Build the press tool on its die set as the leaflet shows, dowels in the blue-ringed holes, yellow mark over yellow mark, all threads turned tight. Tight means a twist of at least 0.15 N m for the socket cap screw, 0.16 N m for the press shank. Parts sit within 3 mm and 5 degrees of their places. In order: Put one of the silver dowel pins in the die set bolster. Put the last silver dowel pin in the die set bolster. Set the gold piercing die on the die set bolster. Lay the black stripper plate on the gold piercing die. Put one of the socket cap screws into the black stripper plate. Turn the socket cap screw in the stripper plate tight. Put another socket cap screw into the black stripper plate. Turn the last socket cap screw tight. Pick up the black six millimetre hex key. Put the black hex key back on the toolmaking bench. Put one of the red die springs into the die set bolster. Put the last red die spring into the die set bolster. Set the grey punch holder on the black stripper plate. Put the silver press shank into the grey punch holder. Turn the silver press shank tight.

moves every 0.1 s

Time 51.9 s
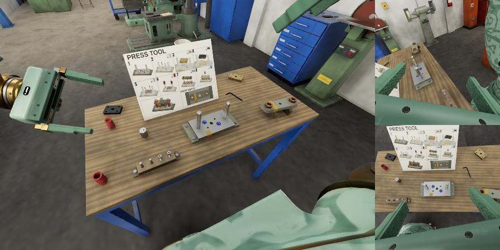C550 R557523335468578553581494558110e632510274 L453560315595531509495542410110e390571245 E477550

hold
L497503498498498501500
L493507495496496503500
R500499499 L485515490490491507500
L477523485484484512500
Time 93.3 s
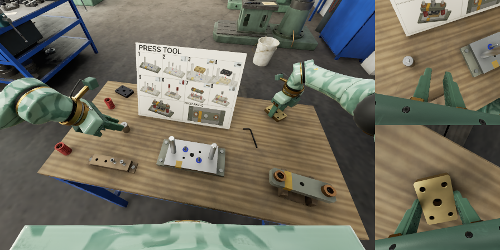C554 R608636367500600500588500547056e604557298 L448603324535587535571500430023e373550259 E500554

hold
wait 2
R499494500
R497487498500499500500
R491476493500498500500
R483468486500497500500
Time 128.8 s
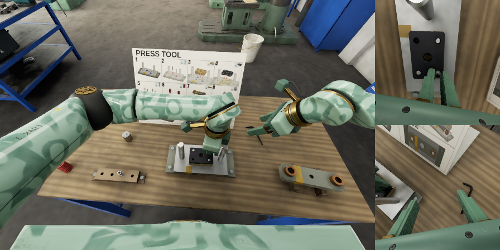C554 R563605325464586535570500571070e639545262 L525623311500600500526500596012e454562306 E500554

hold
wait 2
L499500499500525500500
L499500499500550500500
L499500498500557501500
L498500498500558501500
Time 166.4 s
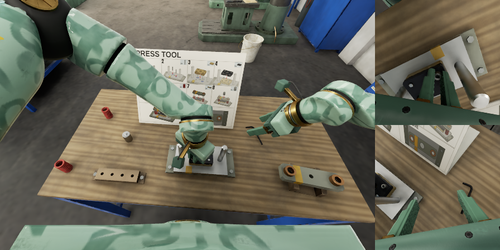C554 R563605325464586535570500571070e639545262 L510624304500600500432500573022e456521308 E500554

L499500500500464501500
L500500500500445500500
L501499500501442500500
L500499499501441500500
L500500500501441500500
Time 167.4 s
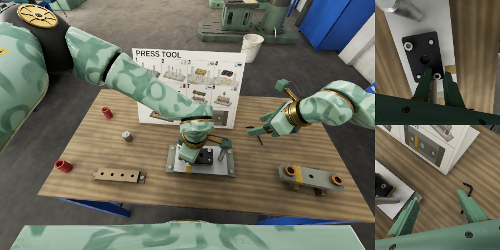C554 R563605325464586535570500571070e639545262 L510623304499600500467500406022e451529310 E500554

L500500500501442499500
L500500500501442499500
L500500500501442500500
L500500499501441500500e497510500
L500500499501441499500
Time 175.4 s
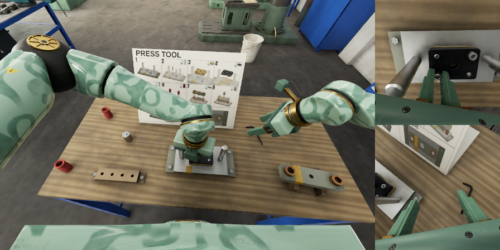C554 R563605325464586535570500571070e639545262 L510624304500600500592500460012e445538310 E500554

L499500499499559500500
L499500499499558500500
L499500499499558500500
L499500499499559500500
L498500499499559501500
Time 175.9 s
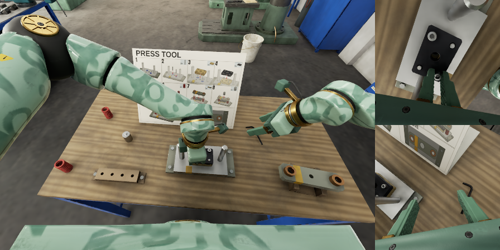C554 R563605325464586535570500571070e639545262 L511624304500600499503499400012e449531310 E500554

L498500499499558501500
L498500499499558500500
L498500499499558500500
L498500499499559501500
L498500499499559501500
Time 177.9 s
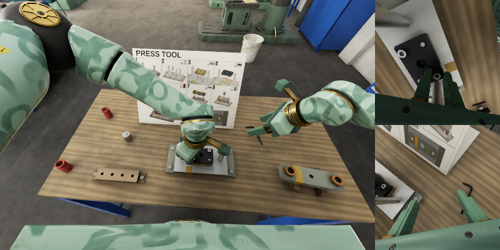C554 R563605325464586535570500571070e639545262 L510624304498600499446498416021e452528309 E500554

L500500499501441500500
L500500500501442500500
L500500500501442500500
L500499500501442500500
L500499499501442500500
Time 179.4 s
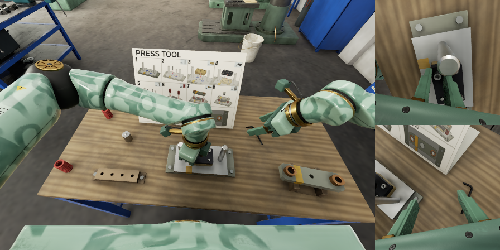C554 R563605325464586535570500571070e639545262 L510624304499600500544501590021e441550309 E500554

L499500499500489500500
hold
hold
L500500500500525500479
L500500500500550500500
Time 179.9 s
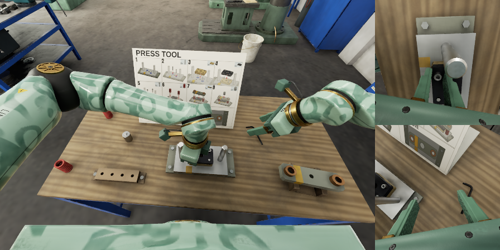C554 R563605325464586535570500571070e639545262 L510624304499600500540500591021e441550309 E500554

L500500499500558500500
L500500499500559501500
L500500499500559501500
L500500499499558500500
L499500499499558500500
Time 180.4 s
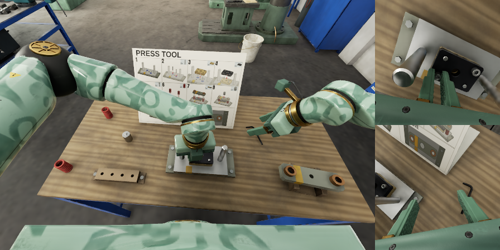C554 R563605325464586535570500571070e639545262 L511624304499600500600500504012e445541310 E500554

L499500499500559500500
L499500499500558500500
L499500499500558500500
L499500499499559500500
L498500499499559500500
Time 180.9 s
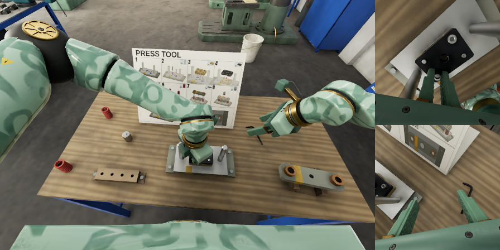C554 R563605325464586535570500571070e639545262 L511624304500600500546500411012e448533310 E500554

L498500499500558500500
L498500499500558501500
L498500499500558501500
L498500499500558501500
L498500499499559501500
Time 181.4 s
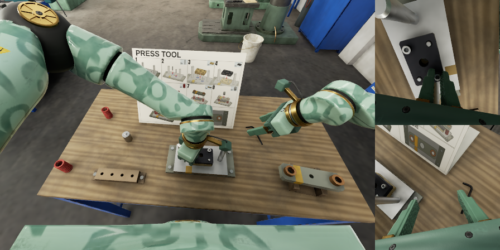C554 R563605325464586535570500571070e639545262 L511624304500600500440500420012e452528309 E500554

L498500500499559500500
L498500500499558500500
L498500500500558501500
L498500500500558501500
L498500500500559501500
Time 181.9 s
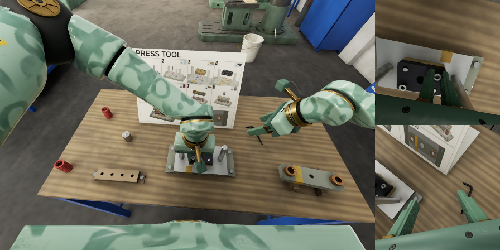C554 R563605325464586535570500571070e639545262 L511624304499600499402500519012e455523308 E500554

L498500500500558501500
L498500500500550501510
L498500500500509501509
L499500500500465500500
L500500500501445500500
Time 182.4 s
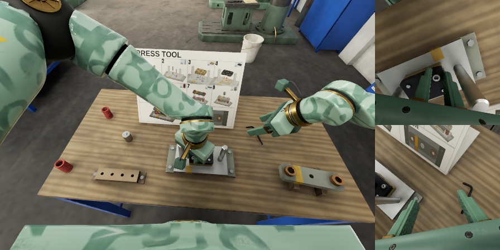C554 R563605325464586535570500571070e639545262 L510624304499600499416500554021e456522308 E500554

L501500500501441500500
L501500500500441500500
L500500500500441500500
L500500500501441500500
L500500499501441500500e496505501
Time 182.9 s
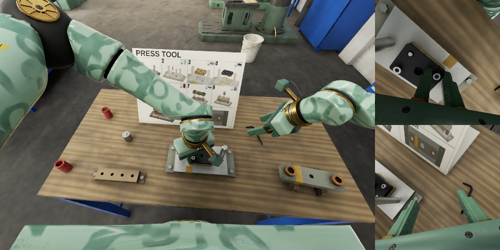C554 R563605325464586535570500571070e639545262 L510624304499600499415499448021e453526309 E500554

L500500500501441500500
L500500500501442500500
L500500499500442500500
L500500500500441500500
L500500500501441500500
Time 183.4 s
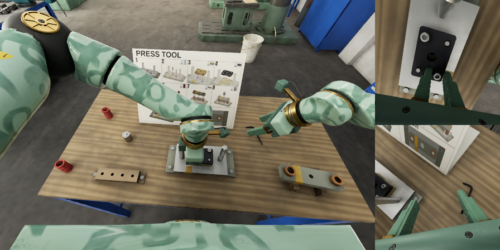C554 R563605325464586535570500571070e639545262 L511625304500600499511499401021e450531310 E500554

L499500500501442500500
L500499499501442500500
L500500500501441500500
L500501500500441500500
L500500500500442500500
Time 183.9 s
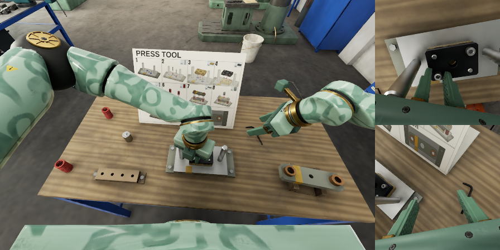C554 R563605325464586535570500571070e639545262 L510625304500600500590500456021e445539310 E500554

L500499500501442500500e496511500
L500499499501441500500
L500500499501442500500
L500500500500442500500
L500500499500441500500
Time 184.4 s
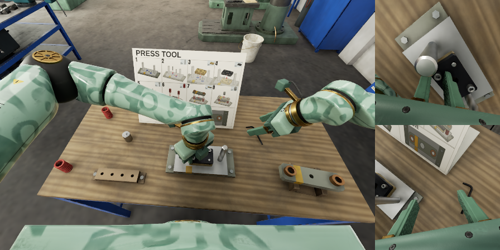C554 R563605325464586535570500571070e639545262 L510624304499600500571500571021e442547310 E500554

L500500499500446500500
L500500499500467500500
L500500500500488500500
hold
hold
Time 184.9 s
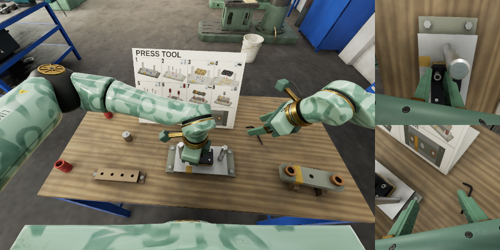C554 R563605325464586535570500571070e639545262 L510624304499600500525501597021e441552309 E500554

L500500499500524500479
L500499499500547500500
L500500500500554500500
L500500499500554501500
L499500499500554501500
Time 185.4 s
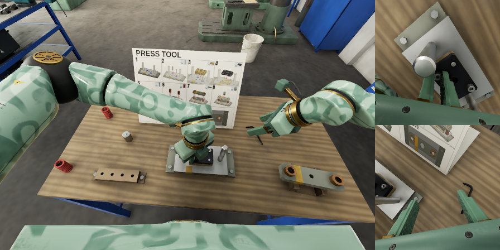C554 R563605325464586535570500571070e639545262 L510624304499600500580500561012e443545310 E500554

L499500499499555500500
L499500499499555500500
L499500499500554500500
L499500499500554500500
L499500499499554501500
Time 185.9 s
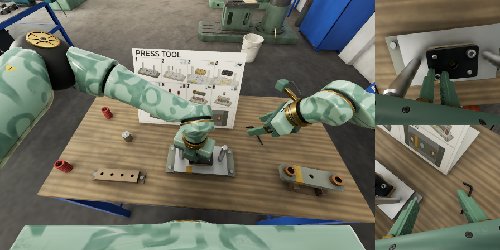C554 R563605325464586535570500571070e639545262 L511624304500600500588500452012e446537310 E500554

L499500499499554501500
L499500499500554500500
L498500499500554500500
L498500499499554500500
L498500499499554501500
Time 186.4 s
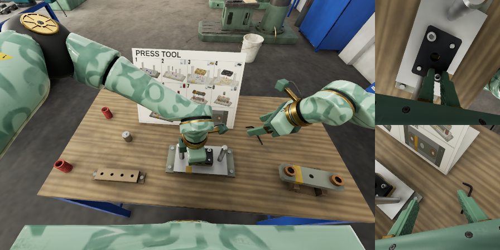C554 R563605325464586535570500571070e639545262 L511624304500600500503500400012e449531310 E500554

L498500499500554501500
L498500499499554501500
L498500499499554501500
L498500499499554501500
L498500499499554501500
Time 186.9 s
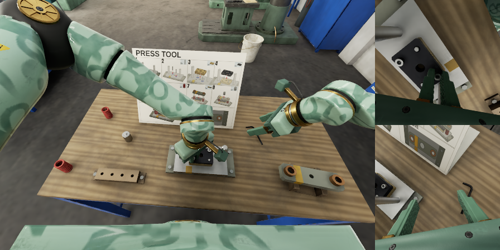C554 R563605325464586535570500571070e639545262 L511624304500600499416499447012e453526309 E500554

L498500499499554501500
L498500499499554501500
L498500499499554501500
L498501499499554501500
L498501499500554501500
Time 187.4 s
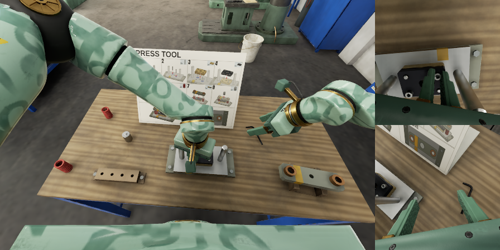C554 R563605325464586535570500571070e639545262 L511624304499600499407499536012e456523308 E500554

L498501499500553501500
L498501500499542501500
L498501500499530501500
L499501500500519500500
L499501500500510500500
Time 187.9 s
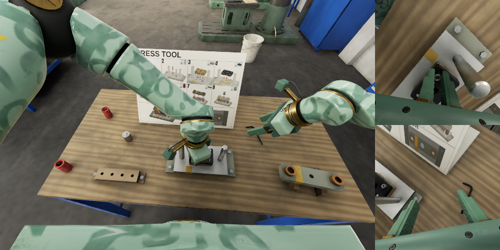C554 R563605325464586535570500571070e639545262 L510624304499600500460500592012e457521308 E500554

L499501500500505500500
hold
hold
R502503501499502500500
R506507503497505499500 L499500500500500500510
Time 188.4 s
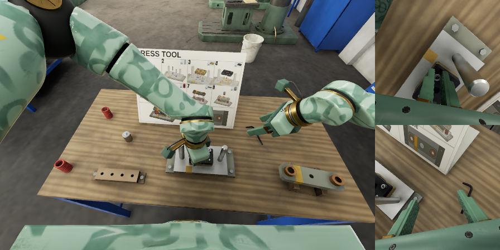C554 R563606326465587535571500570070e639545262 L510624304499600500465500593012e457521308 E500554

R512513505495511498500 L499499500
R517519507492518496500 L499496500500499500500
R521523508490524495500 L500485500501495500500
R522524509490527494500 L500474500502489499500
R522523509491526494500 L498464500502479497500
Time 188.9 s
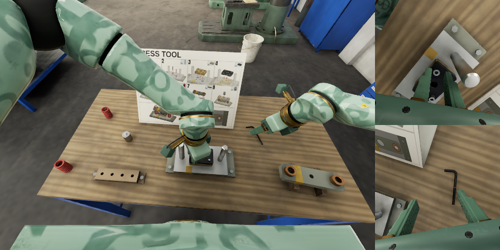C554 R573616330483594530592503540070e636548267 L510618304500600501457499590022e455516307 E500554

R519521507493522495460 L496457502502469496500
R514516505496515496460 L494457503502463495500e479470490
R509510503498508497471 L492461503502460494500
R504504501 L488466504501458493500
R501500500500501499500 L484472505501458493500
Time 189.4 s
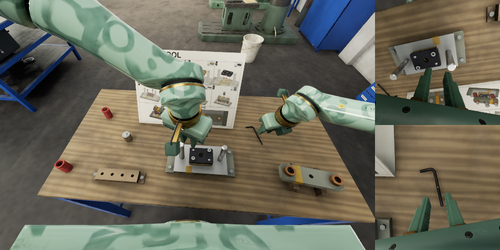C554 R579624333496597525599500516026e633551272 L506596306507599508409504541022e442502302 E500554

R500499500 L481478506500459492500
L478484507499460491500
L475490508499459490500
L474495508498459490500
L474500508497459489500
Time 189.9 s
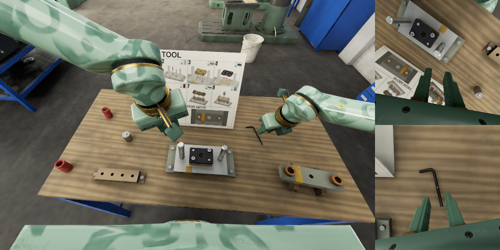C554 R580624333496597525599500516026e633551272 L494588310516597516409521465022e422499296 E500554

L474504508496459488500e465509490
L474507508496460488500e465513490
L475509508496461488500e464518490
L474511508495461487500
L474511509494461486500
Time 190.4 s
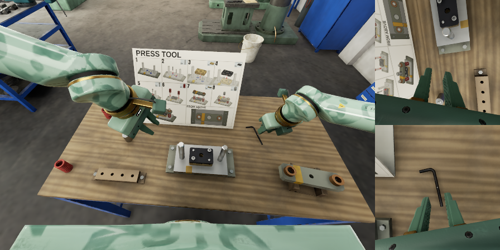C554 R580624333496597525599500516026e633551272 L479593315524594523466531411022e402508290 E500554

L473512509493461485500
L472513509493461484500
L470514509493463484500e465529473
L468515510492464484500
L466513511492467485500e471531466
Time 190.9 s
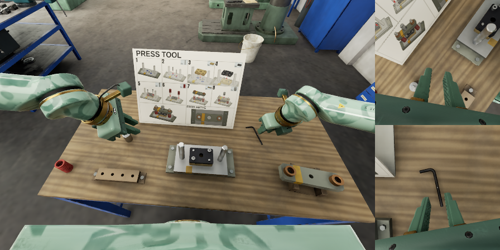C554 R580624333496597525599500516026e633551272 L463601320533589531542516411022e383525277 E500554

L465511510493471487500e474526465
L472506508495480490500
L482502506497489494500
L491500503499495498500
hold
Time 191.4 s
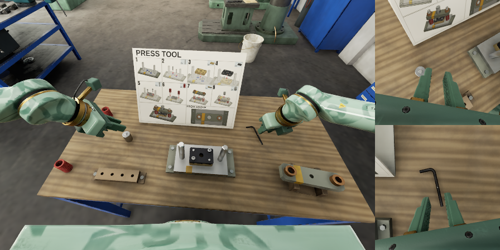C554 R580624333496597525599499516026e633551272 L450603324536586535571500429022e375533264 E500554

L500500499500500500500
hold
R500501500
R500505501
R500510502
R499517504500501501500
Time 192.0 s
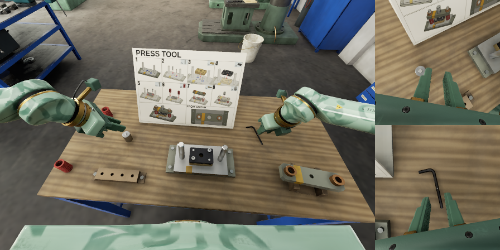C554 R580626333496597525599499516026e633552272 L450603324536586535571500429022e375533264 E500554

R499521506e494507506
R500519504
R500513503
hold
R500501500501501500500
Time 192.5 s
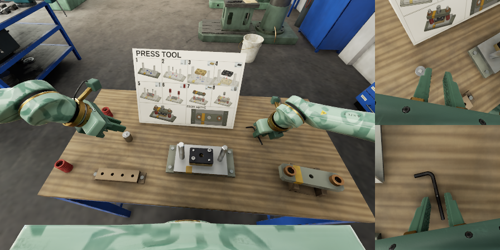C554 R579635336496597525599500515026e630556274 L450604324536586535571500429022e375533264 E500554

L500499500
R500500500500500500500
hold
R500499500
hold
hold
